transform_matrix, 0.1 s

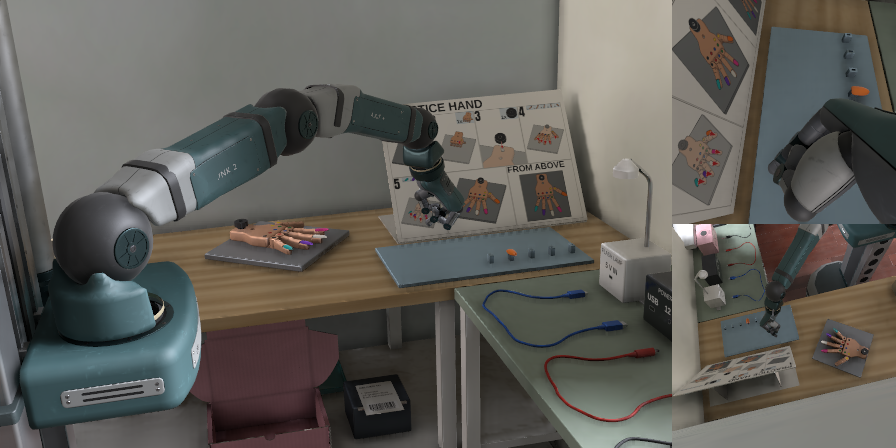R 620 536 62, -26 55 -79, 81 -32 -49, 0, tips 21 44 80, 18 46 124, 6 43 75. Base. Camera 190 -939 591, 15 93 -32, 98 -18 -6
matrix: 0.526 0.811 -0.256 0.620 0.768 -0.323 0.554 0.536 0.367 -0.487 -0.793 0.062; gripper: 0.000; thumb: 0.021 0.044 0.080; index: 0.018 0.046 0.124; middle: 0.006 0.043 0.075
base: 0.000 0.000 0.000

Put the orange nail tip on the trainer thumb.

matrix: 0.526 0.811 -0.256 0.620 0.768 -0.322 0.554 0.537 0.367 -0.488 -0.792 0.062; thumb: 0.022 0.045 0.080; index: 0.017 0.048 0.124
